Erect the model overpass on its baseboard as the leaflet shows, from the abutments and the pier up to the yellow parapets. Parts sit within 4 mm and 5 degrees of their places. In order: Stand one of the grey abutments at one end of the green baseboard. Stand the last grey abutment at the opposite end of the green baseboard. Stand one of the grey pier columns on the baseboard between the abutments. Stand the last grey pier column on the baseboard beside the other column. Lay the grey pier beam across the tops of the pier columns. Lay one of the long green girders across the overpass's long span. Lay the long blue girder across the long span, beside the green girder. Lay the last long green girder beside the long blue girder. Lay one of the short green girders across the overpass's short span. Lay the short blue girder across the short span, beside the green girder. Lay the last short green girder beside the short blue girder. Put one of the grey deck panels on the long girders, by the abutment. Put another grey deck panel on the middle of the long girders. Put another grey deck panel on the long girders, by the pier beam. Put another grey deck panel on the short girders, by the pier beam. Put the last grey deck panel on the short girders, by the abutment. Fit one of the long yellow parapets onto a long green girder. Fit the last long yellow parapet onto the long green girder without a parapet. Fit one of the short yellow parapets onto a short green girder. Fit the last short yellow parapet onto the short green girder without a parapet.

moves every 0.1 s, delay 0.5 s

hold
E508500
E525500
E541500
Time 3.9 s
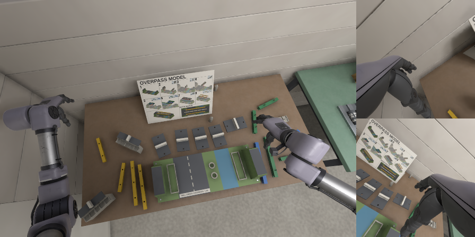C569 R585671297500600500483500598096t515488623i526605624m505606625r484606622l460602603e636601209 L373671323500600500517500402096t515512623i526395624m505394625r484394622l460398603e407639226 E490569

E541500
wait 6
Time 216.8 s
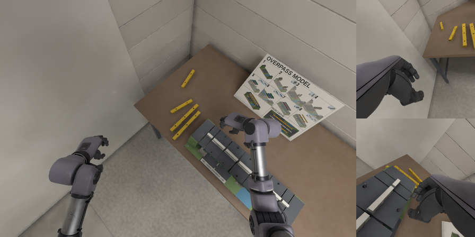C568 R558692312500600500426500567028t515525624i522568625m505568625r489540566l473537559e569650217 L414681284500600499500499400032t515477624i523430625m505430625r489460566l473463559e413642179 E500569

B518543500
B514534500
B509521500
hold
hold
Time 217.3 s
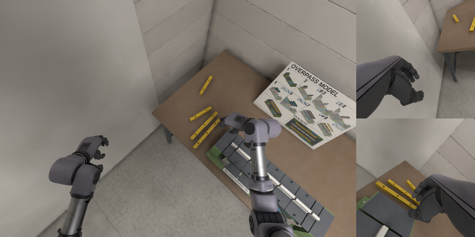C569 R561694312500600500425500567028t515525624i522568625m505568625r489540566l473537559e571652218 L418683283500600499500499400032t515477624i523430625m505430625r489460566l473463559e415644179 E500569

hold
hold
hold
hold
R500509500
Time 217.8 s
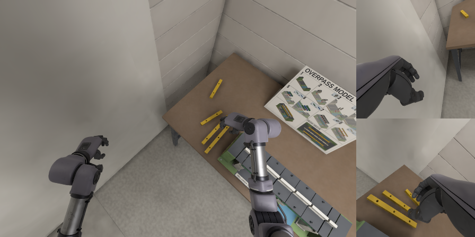C568 R563693310500600500425500567028t515525624i522568625m505568625r489540566l473537559e573650216 L420681282500600499500499400032t515477624i523430625m505430625r489460566l473463559e417642177 E500569

R499519500
R498531499
R497538499
R497541499
R497541500
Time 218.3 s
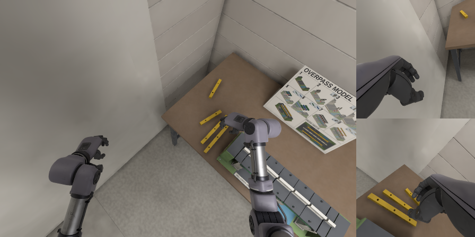C569 R556693313500600500425500566028t515525624i522568625m505568625r489540566l473537559e567650220 L413681284500600499501499400032t515477624i523430625m505430625r489460566l473463559e411642179 E500569

R498533500500501500500
R498524500
R499512500
R500504500
hold
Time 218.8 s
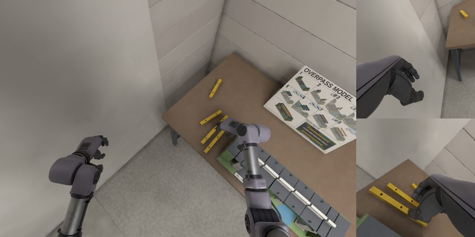C569 R555711313500600500425500566028t515525624i522568625m505568625r489540566l473537559e564650220 L413681284500600499501499400032t515477624i523430625m505430625r489460566l473463559e411642179 E500569

hold
hold
hold
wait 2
R501508500
R501515501
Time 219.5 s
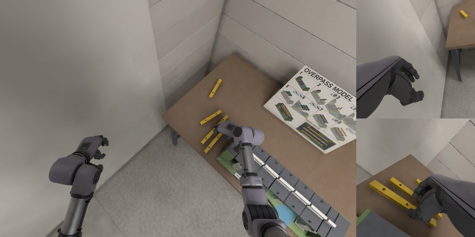C569 R554720313500600500426500567028t515525624i522568625m505568625r489540566l473537559e562650223 L413681284500600499501499400032t515477624i523430625m505430625r489460566l473463559e411642179 E500569

R500515501501500500500
R500510500
R500508499
R500506500
R500505501
R500505500
R500503500
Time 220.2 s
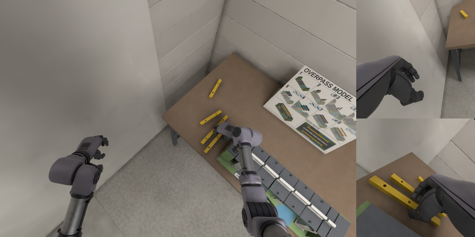C569 R555725313500600500425500567028t515525624i522568625m505568625r489540566l473537559e562649224 L413681284500600499501499400032t515477624i523430625m505430625r489460566l473463559e411642179 E500569

R500503499m500501501
hold
hold
Rt500503500i500498500m500499501
Rt500505500i500496500m500496500
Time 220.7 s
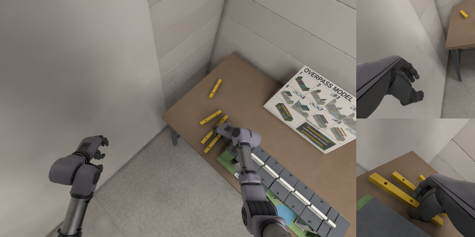C568 R562728310500600501426499567028t515525624i522568625m505568624r489540566l473537559e568650222 L420681282500600499500499400032t515477624i523430625m505430625r489460566l473463559e417642177 E500569

hold
Rt500504500i500496500m500495500
Rt500504500i500496500m500496500
Ri500496500m500497501
Rt500499500i500496500m500503501
Ri500496500
Rt500505499i500499500m500499500
Rt501514496i500496498m500495498r500500498l500500498
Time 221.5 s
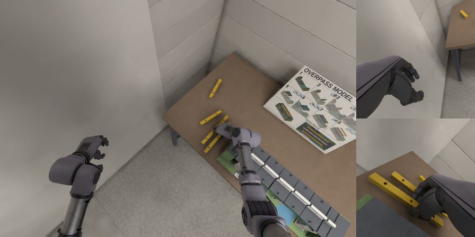C569 R554728313499600501425499567018t515530624i522564625m505562624r489540566l473537559e561649225 L413681284500600499501499400032t515477624i523430625m505430625r489460566l473463559e411642179 E500569

Rt502522493i499493497m500491497r500500497
Rt503523492i499491496m500491496l500500497
Ri499491497r500500497
Rt503521493r500500497l500500498
Rl500500498
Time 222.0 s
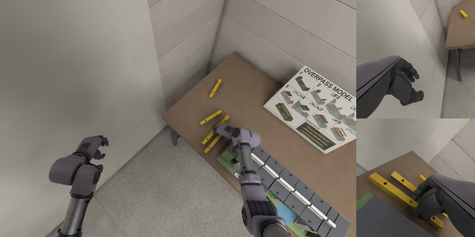C569 R555728313500600501425499567017t515529625i522560625m505561625r489540566l473537559e561649225 L413681284500600499501499400032t515477624i523430625m505430625r489460566l473463559e411642179 E500569

Rr500500497l500500498
hold
Rr500501497l500501498
hold
R499500500
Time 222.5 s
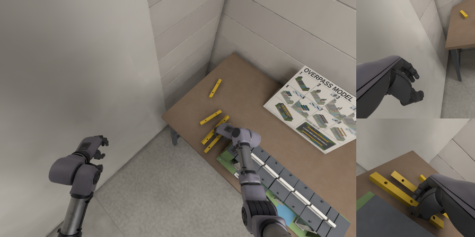C569 R555728313500600501426499567013t515532624i522560625m505560624r489540562l473537556e561649226 L413681284500600499501499400032t515477624i523430625m505430625r489460566l473463559e411642179 E500569

R499494500499501500500r500501498l500501498
R500484500500503500500
R500473500500508500500
R500463499500513500500
R499458500500517500500
R500455501500519500500
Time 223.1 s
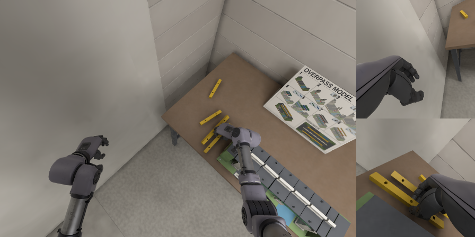C569 R555728313500600501425499567013t515532624i522560625m505560624r488541557l473538553e561649226 L413681284500600499501499400032t515477624i523430625m505430625r489460566l473463559e411642179 E500569

R501456499500519500500
R503456496500518500500
R506459491500518500500
R511462484500518500500
R516469476500519500500
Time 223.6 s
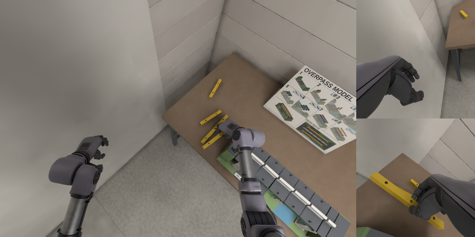C569 R555712313500600501439499579013t515533624i522561625m505560624r488542556l472539551e560651217 L413681284500600499501499400032t515477624i523430625m505430625r489460566l473463559e411641179 E500569

R521479470500519499500
R524488466500519499500
R525496465500518500500
R526500464500518500500
R525502464500518500500
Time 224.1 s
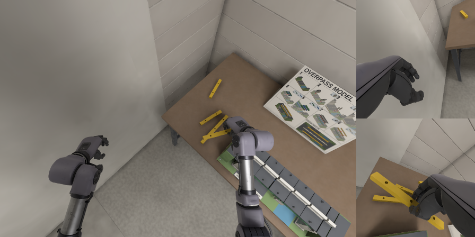C569 R557689309500600501470499595013t515533624i522561625m505560624r488542556l472539551e555652207 L413681284500600499501499400032t515477624i523430625m505430625r489460566l473463559e411641179 E500569

R525503463500518500500
R525504464500518499500
R526503464500519499500
R525503463500519500500
R525504464500518500500
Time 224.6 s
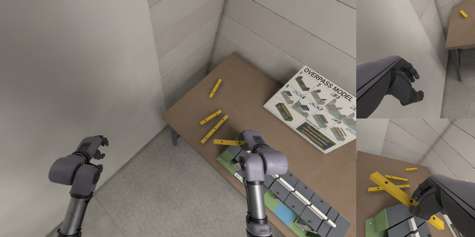C569 R570683291501600502504498600013t515533624i522561625m505560624r488542556l472539551e562649187 L413681284501600499501499400032t515477624i523430625m505430625r489460566l473463559e411641179 E500569

R526505463500519499500
R525506465500518499500t501520493r500501500l500501500
R523508467500518500500
R518511474500515500500
R510513485500510499500
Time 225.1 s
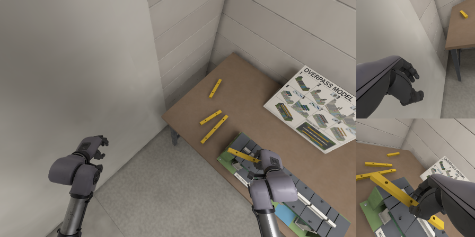C569 R584685272502600502538498593013t515533624i522561625m505560624r488542556l472539551e573638167 L413681284501600499501499400032t515477624i523430625m505430625r489460566l473463559e411641179 E500569

R504511493500506500500
R501505499500503500500
hold
hold
hold
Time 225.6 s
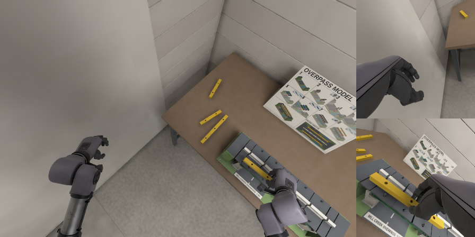C569 R597689254503600501565497576013t514533624i522561625m505560625r488543556l472540551e585625155 L413681284501600499501499400032t515477624i523430625m505430625r489460566l473463559e411641179 E500569

hold
hold
hold
R500506500500499501500
R500512500500497502500
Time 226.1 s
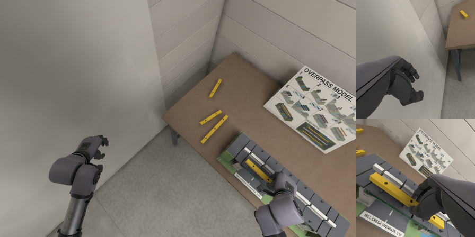C569 R598692253503600501570497572013t514533624i522561625m505560625r488543556l472540551e583626154 L413681284500600499501499400032t515477624i523430625m505430625r489460566l473463559e411642179 E500569

R500512500
R500508500
R499507500
R500507500
R500507500
R500506500
hold
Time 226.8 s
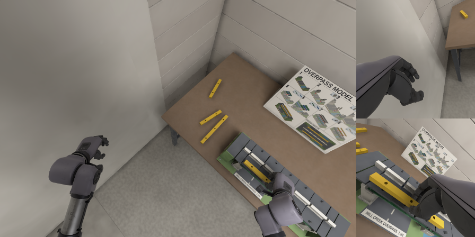C569 R598696253501600501568498574013t514533624i522561625m505560625r488543556l472540551e583626155 L413681284500600499501499400032t515477624i523430625m505430625r489460566l473463559e411642179 E500569

hold
R500500500t503520493i499490496
R500500500
hold
hold
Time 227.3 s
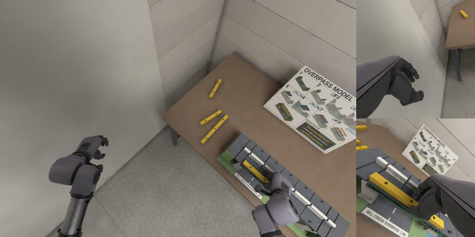C569 R598699252501600501568499574013t514533624i522561625m505560625r488543556l472540551e581628155 L413681284500600499501499400032t515477624i523430625m505430625r489460566l473463559e411642179 E500569

R500501500t501510497i500495498m500495498
Rt499500500i500499500m500499500
R500501500t500499500i500501500m500501500
R500502500
Rt500500499i500501500m500501500
R500500500t500499500i500501500m500502500
R500499500t500495500i501505500m500506500
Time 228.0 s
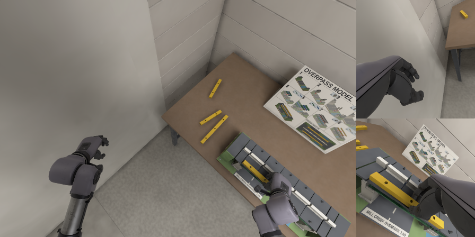C569 R598699253501600501568498574014t515532624i522561625m505560625r488543556l472540551e581628155 L413681284500600499501499400032t515477624i523430625m505430625r489460566l473463559e411642179 E500569

R500497500t501491500i501509500m500509500r500498505l500499504
R500489500500499500500i501509500m500509500r500497506
R498480502500497500500r500498508l500499504
R492476512500490500500t500498500l500499504
R485478523500484501500r500500504l500499504
R479487533500481501500
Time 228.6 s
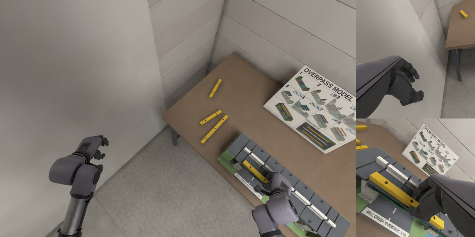C569 R598700253501600501568498574019t514529624i522563625m505563625r488543556l472540551e580628156 L413681284500600499501499400032t515477624i523430625m505430625r489460566l473463559e411641179 E500569

R475497538500481500500l500499502
R473503540500481500500
R473503540500480500500
R475502539500480500500
R475503538500481500500
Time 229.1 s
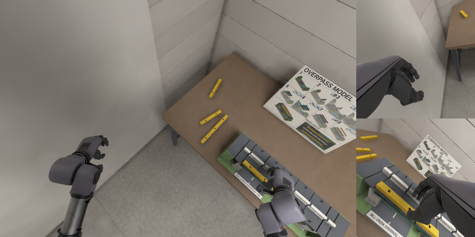C569 R594690258501600501557499582036t515521624i523572625m505572625r489540565l473538558e585627156 L413681284500600499501499400032t515477624i523430625m505430625r489460566l473463559e411641179 E500569

R474503539500481500500
R474503540500480500500
R474503540500480501500
R475503538500481501500
R474503539500481500500
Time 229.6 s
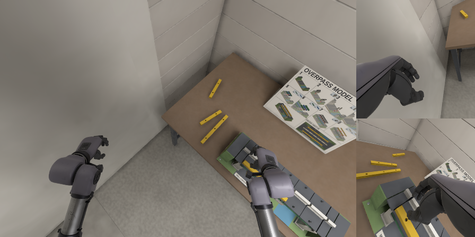C569 R580691278501600501524499597036t515521624i523572625m505572625r489540566l473537560e571642173 L413681284500600499501499400032t515477624i523430625m505430625r489460566l473463559e411642179 E500569

R474504540500480500500
R475508539500480500500
R476513536500481500500
R479522531500481500500
R483530527501481500500
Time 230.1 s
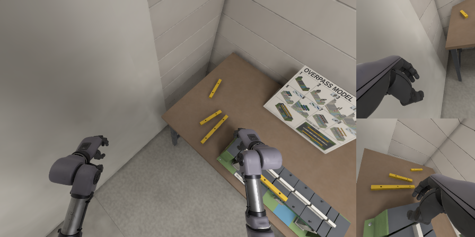C569 R566692299500600501488499599036t515521624i523572625m505572625r489540566l473537560e561650195 L413681284500600499501499400032t515477624i523430625m505430625r489460566l473463559e411642179 E500569

R488538519501481500500
R493542510500482500500
R498539503500484500500
R500529501501488500500
R501515500501494500500
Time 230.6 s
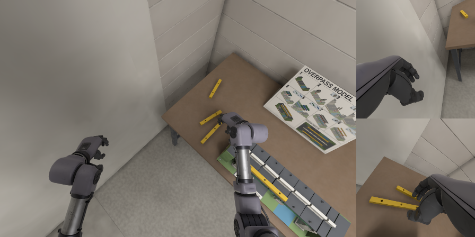C569 R553699319500600500453500588036t515521624i523572625m505572625r489540566l473537560e554651219 L413681284500600499501499400032t515477624i523430625m505430625r489460566l473463559e411642179 E500569

hold
hold
hold
hold
R500507500t500503500i500498500m500498500
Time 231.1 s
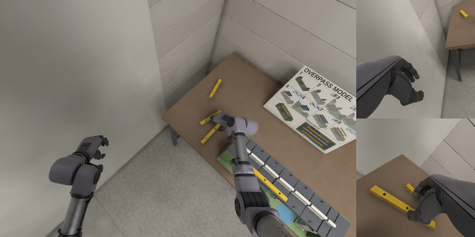C569 R549718325500600501429500570036t515521624i523572625m505572625r489540566l473537560e556648233 L413681284500600499501499400032t515477624i523430625m505430625r489460566l473463559e411642179 E500569

R500514500499500500500t500504500i500497500m500496500
R500516500t500504500
R500515501t500504500i500497500m500496500
R500513500t500503500i500497500m500496500
R500510500t500503500i500497500m500496500
R500506500t500503500i500497500m500496500
